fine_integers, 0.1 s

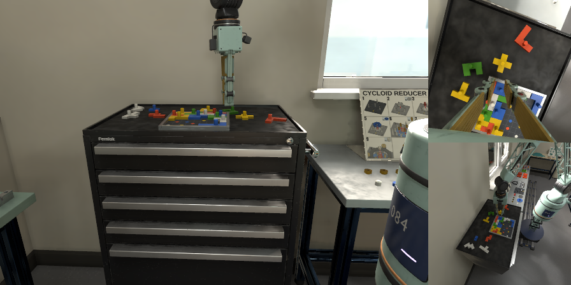R 453 -578 75, -3 1 -100, -19 98 1, 30. Base. Camera 454 425 232, 5 -95 -31, -100 -5 0
45317,-57797,7468,2988,-31006,-192,2954,0,0,0

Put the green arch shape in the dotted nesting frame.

44384,-62978,7355,7272,-30394,14,2954,1,-3,1
